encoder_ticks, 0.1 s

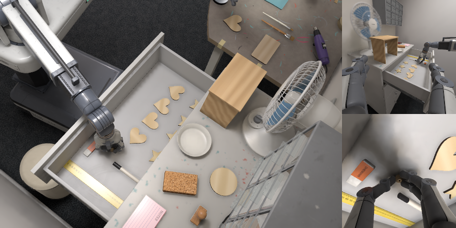R joints 24 79 58 1 -71 -61, 510 -374 18, 13 -5 -99, 79 60 7, 8, tips 0 -15 144, 12 9 146, -12 11 146. L joints 30 91 159 84 -103 0, 624 229 333, 30 -95 -10, -95 -30 0, 126, tips 0 75 145, 12 -74 147, -12 -74 147. Torso joints 565. Camera 733 -658 1195, -6 40 -91, 90 41 12
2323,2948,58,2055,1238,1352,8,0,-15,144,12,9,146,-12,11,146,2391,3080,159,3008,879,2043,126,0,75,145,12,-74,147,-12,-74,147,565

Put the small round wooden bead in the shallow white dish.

2323,2958,54,2056,1229,1351,0,0,-11,143,12,6,145,-12,8,145,2391,3080,159,3008,879,2043,126,0,75,145,12,-74,147,-12,-74,147,565
